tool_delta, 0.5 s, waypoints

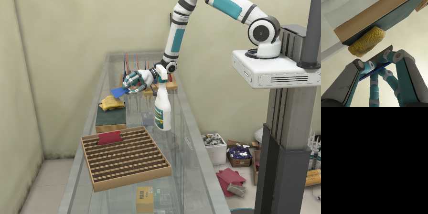R -188 575 1553, -87 36 -34, -34 -93 -13, 0, tips 0 -7 145, 25 -8 145, 6 7 143, -6 7 143, -25 -8 145. Base. Camera 696, -1 40 92, 100 2 0

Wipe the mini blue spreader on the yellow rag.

R501498503500500500499t500514491i501503500m491490492r509491492l499504499 B500499500
